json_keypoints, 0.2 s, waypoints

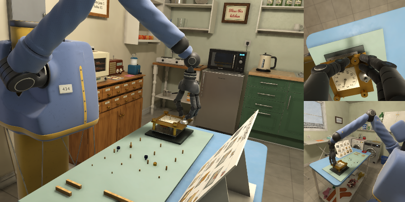R 651 273 105, 0 0 -100, 98 -19 0, 26, tips 0 -24 177, 15 24 177, -15 24 178. Base. Camera 1141 -782 472, -53 81 -26, 82 57 8
{"arm": {"points": [651.3, 273.4, 225.3, 628.2, 277.1, 105.4, 673.1, 268.6, 105.2], "thumb": [0.0, -24.5, 176.5], "index": [15.2, 23.8, 177.5], "middle": [-15.2, 23.8, 177.7]}, "base": [0.0, 0.0, 0.000]}

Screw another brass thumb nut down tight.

{"arm": {"points": [651.1, 273.4, 223.2, 632.0, 269.8, 103.3, 669.2, 275.6, 103.1], "thumb": [0.0, -19.5, 176.5], "index": [15.2, 20.3, 177.5], "middle": [-15.2, 20.3, 177.7]}}
